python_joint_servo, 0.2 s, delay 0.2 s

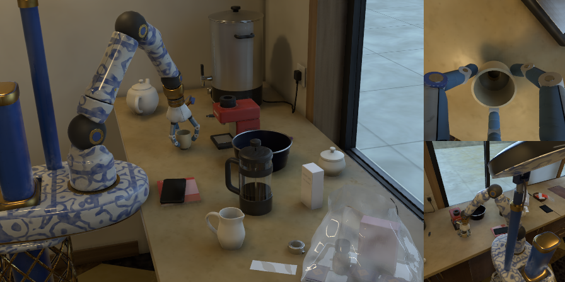R joints -28 29 18 113 -19 29 136, 401 319 42, 14 12 -98, 23 -97 -9, 57, tips 0 -37 146, 31 18 146, -32 18 146. Torso joints 581. Base. Camera 75 -1604 877, 20 89 -40, 97 -23 -4
arm.servo_j([-0.494, 0.512, 0.316, 1.980, -0.330, 0.509, 2.376])
arm.gripper.move(0.057)
arm.move_thumb(0.000, -0.037, 0.146)
arm.move_index(0.031, 0.018, 0.146)
arm.move_middle(-0.032, 0.018, 0.146)
torso.move(0.581)
base.move(0.000, 0.000, 0.000)

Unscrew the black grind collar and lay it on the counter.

arm.servo_j([-0.480, 0.490, 0.332, 1.975, -0.316, 0.535, 2.354])
arm.gripper.move(0.082)
arm.move_thumb(0.000, -0.050, 0.146)
arm.move_index(0.043, 0.025, 0.146)
arm.move_middle(-0.043, 0.024, 0.147)
